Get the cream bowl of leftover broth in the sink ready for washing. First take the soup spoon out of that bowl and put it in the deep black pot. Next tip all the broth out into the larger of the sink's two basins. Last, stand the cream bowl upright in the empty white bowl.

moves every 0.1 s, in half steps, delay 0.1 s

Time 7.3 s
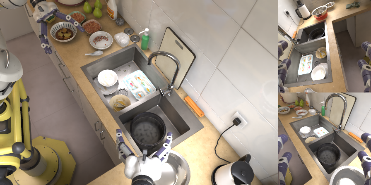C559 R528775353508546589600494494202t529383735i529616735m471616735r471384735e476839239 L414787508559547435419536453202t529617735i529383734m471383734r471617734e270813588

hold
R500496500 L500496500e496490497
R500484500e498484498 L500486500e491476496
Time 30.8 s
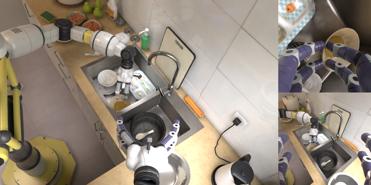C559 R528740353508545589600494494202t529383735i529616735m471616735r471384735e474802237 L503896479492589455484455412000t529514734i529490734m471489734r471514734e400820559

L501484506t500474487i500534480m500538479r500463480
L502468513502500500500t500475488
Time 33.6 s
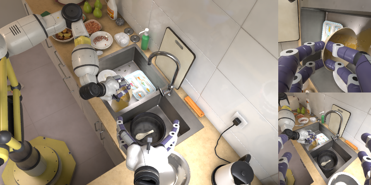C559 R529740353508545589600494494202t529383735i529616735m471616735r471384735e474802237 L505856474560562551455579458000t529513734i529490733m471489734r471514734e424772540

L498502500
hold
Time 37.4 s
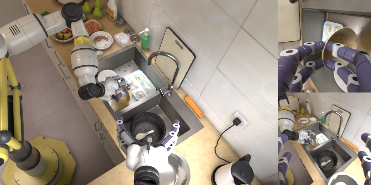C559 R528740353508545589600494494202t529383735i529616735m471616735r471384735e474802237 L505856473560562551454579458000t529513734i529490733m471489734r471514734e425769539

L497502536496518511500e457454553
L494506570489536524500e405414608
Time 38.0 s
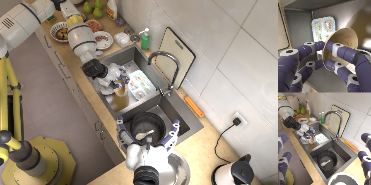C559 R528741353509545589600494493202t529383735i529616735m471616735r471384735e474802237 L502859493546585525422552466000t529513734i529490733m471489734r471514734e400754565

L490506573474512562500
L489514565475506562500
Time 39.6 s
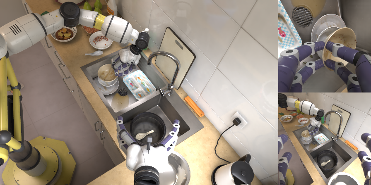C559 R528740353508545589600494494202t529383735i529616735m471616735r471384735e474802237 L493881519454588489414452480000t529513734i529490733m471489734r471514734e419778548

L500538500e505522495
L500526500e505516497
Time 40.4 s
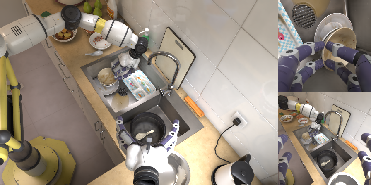C559 R528741353508545589600494494202t529383735i529616735m471616735r471384735e474802237 L493888519454588489414453480000t529513734i529490733m471489734r471514734e419782547

L500498500500500502500
Lt500486494i500518491m500521491r500479491
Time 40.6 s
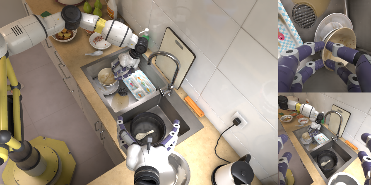C559 R528740353508545589600494494202t529383735i529616735m471616735r471384735e474802237 L493888519454588489414453480000t529513734i529490733m471489734r471514734e420782547

L502500500t500501500i500501500m500501500r500499500
L502500500t500502500i500498500m500498500r500502500
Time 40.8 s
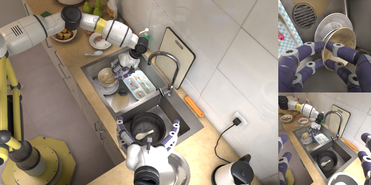C559 R528741353508545589600494494202t529383735i529616735m471616735r471384735e474802237 L493888519454588489414452480000t529514734i529490734m471489734r471515735e420782547

L502498500t500504500i500496500m500496500r500503500
L504492501t500509500i500488500m500488500r500509499
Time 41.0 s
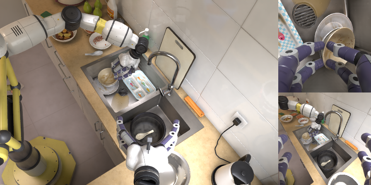C559 R528740353508545589600494494202t529383735i529616735m471616735r471384735e474802237 L493888520453588489415452480003t529516735i529488734m471487734r471517735e420782547

L508480502t500513499i500483500m500484500r500513499
L516478503t500509499i500488500m500488500r500510499
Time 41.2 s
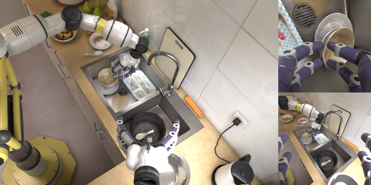C559 R528741353508545589600494494202t529383735i529616735m471616735r471384735e474802237 L493887520453588489415452480014t529521735i529482734m471481734r471521735e420782546

L527484505t500503500i500494501m500495500r500504500
L527502505
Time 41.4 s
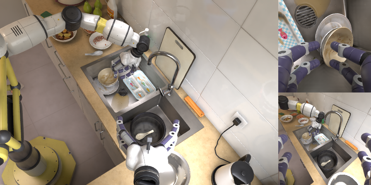C559 R528740353508545589600494494202t529383735i529616735m471616735r471384735e474802237 L495885520453588489415452480029t529528734i529473734m471473734r471528734e421781545

L518518503
L506526501r500499500
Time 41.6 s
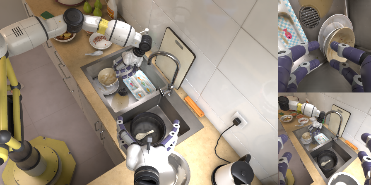C559 R528741353508545589600494494202t529383735i529616735m471616735r471384735e474802237 L498885521453587488415452480029t529527735i529473735m471473734r471528734e423782542

L502524502
L500516502
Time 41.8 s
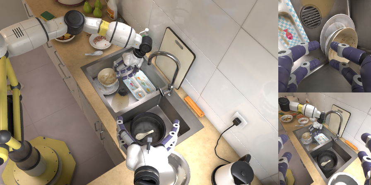C559 R528740353508545589600494494202t529383735i529616735m471616735r471384735e474802237 L499888521453587488415451480029t529527735i529473735m471473734r471527734e425784540

L500508500
hold
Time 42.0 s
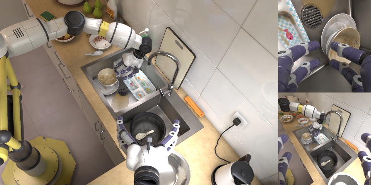C559 R528740353508545589600494494202t529383735i529616735m471616735r471384735e474802237 L499889521453587489415452480029t529527735i529473735m471473734r471528735e425785539

hold
Lt501499500r500498500
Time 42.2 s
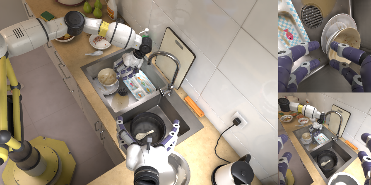C559 R528740353508545589600494494202t529383735i529616735m471616735r471384735e474802237 L499889521453588489415452480029t529527735i529473735m471473734r471528735e425785539

hold
hold
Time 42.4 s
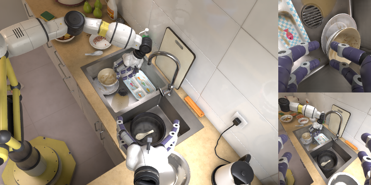C559 R528740353508545589600494494202t529383735i529616735m471616735r471384735e474802237 L499889521453588489415452480029t529527735i529473735m471473734r471528735e425785539

hold
hold
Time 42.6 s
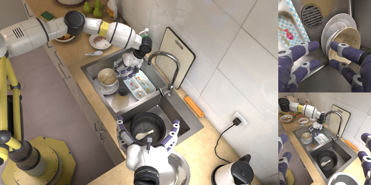C559 R528740353508545589600494494202t529383735i529616735m471616735r471384735e474802237 L499889521453588489415452480028t530527735i529473735m471473734r471527735e425785539

hold
hold
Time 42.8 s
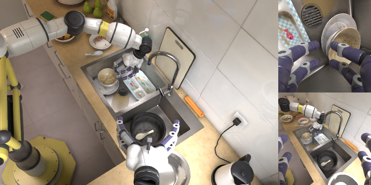C559 R528740353508545589600494494202t529383735i529616735m471616735r471384735e474802237 L499889521453588489415452480028t530527735i529473735m471473734r471527735e425785539

hold
L498478500500500498500
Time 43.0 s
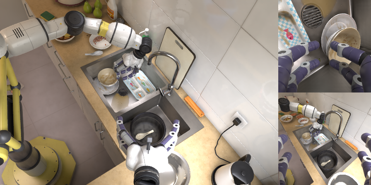C559 R528740353508545589600494494202t529383735i529616735m471616735r471384735e474802237 L499889521453588489415452480028t530527735i529473735m471473734r471527735e425785539

L496450499505502495500t499500500
L493420496513502486500
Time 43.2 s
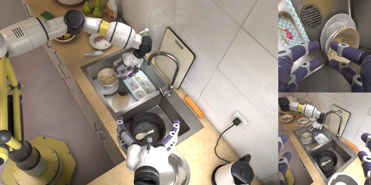C559 R528741353508545589600494494202t529383735i529616735m471616735r471384735e474802237 L499886521454588490414453480028t530526735i529473735m471473734r471526735e424784540

L489406494519504477500e449406563
L485408493522506472500r500501500e441398562
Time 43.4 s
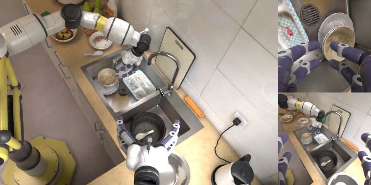C559 R528740353508545589600494494202t529383735i529616735m471616735r471384735e474802237 L498878521460591496411460478028t529526735i529473735m471473734r471526735e421777545

L481422492527506469500
L480432490529506467500
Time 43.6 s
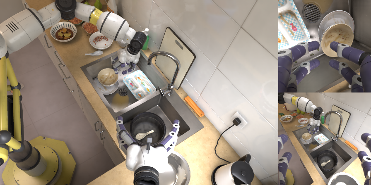C559 R528740353508545589600494494202t529383735i529616735m471616735r471384735e474802237 L497868520471595507406473477028t529527735i529473735m471473734r471526735e415765552

L476432489524508462500
R500500500 L471424490519508457500
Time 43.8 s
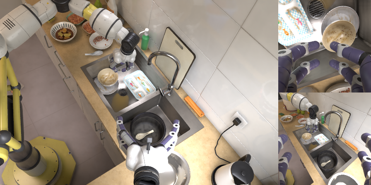C559 R528740353508545589600494494202t529383735i529616735m471616735r471384735e474802237 L495862520485597519403490477028t529527735i529473735m471473734r471527735e408756557

L465420491513508454500
L463416491501510451500e384458573
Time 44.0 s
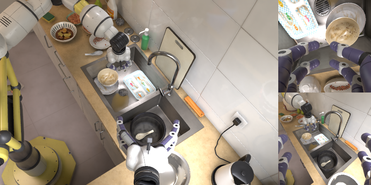C559 R528740353508545589600494494202t529383735i529616735m471616735r471384735e474802237 L493853519504596527402509481028t529527735i529473735m471473734r471527735e399749563

L463418493491510451500e366482582
L466424497484510456500e364508579
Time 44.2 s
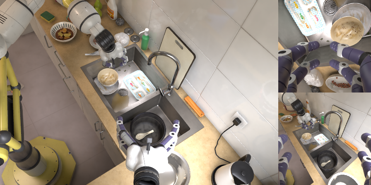C559 R528740353508545589600494494202t529383735i529616735m471616735r471384735e474802237 L490844518524593527405528485028t529527735i529473735m471473734r471527735e387743571

L470438498483510464500e379522566
L482458500486508477500e412518544
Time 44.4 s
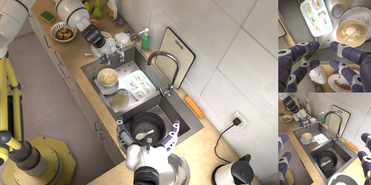C559 R528740353508545589600494494202t529383735i529616735m471616735r471384735e474803237 L487836517540589521411543487028t529527735i529473735m471473734r471527735e373743579

L494482501492504490500e457512520
hold
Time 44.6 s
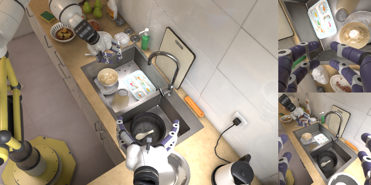C559 R528740353508545589600494494202t529383735i529616735m471616735r471384735e474802237 L485832517548586516414550487028t529527735i529473735m471473734r471527735e363745584

hold
hold
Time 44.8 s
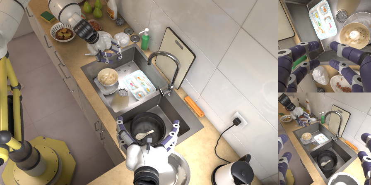C559 R528740353508545589600494494202t529383735i529616735m471616735r471384735e474802237 L486832517548587515414550487028t529527735i529473735m471473734r471527735e361746585

L500500500
hold
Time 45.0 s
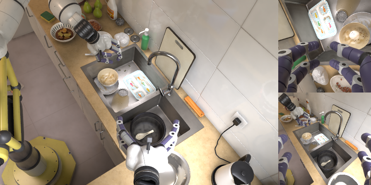C559 R528740353508545589600494494202t529383735i529616735m471616735r471384735e474802237 L486832517547587515414549487028t529527735i529473735m471473734r471527735e361746585

hold
hold
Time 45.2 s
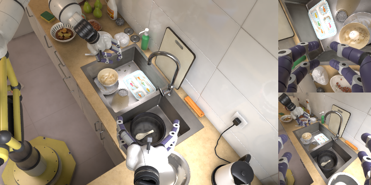C559 R528740353508545589600494494202t529383735i529616735m471616735r471384735e474802237 L486832517547587515414549486028t529527735i529473735m471473734r471527735e361746585

hold
hold
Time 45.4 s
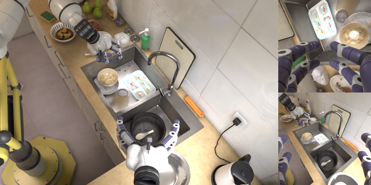C559 R528740353508545589600494494202t529383735i529616735m471616735r471384735e474802237 L486832517547587515414549486028t529527735i529473735m471473734r471527735e361746585

hold
hold
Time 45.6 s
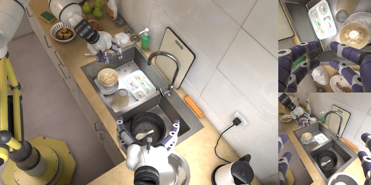C559 R528740353508545589600494494202t529383735i529616735m471616735r471384735e474802237 L486832517547587515414549486028t529527735i529473735m471473734r471527735e361746585

hold
hold
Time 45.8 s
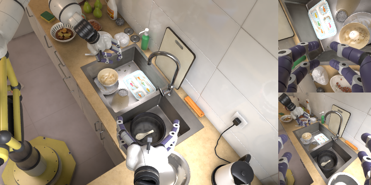C559 R528740353508545589600494494202t529383735i529616735m471616735r471384735e474802237 L486832517547587515414549486028t529527735i529473735m471473734r471527735e361746585

hold
hold
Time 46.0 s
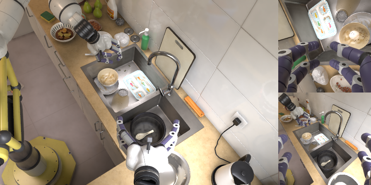C559 R528740353508545589600494494202t529383735i529616735m471616735r471384735e474802237 L486832517547587515414549486028t529527735i529473735m471473734r471527735e361746585

hold
hold
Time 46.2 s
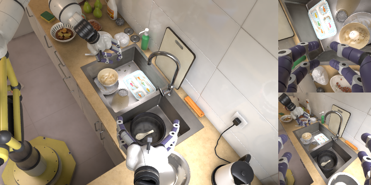C559 R528740353508545589600494494202t529383735i529616735m471616735r471384735e474802237 L486832517547587515414549486028t529527735i529473735m471473734r471527735e361746585

done
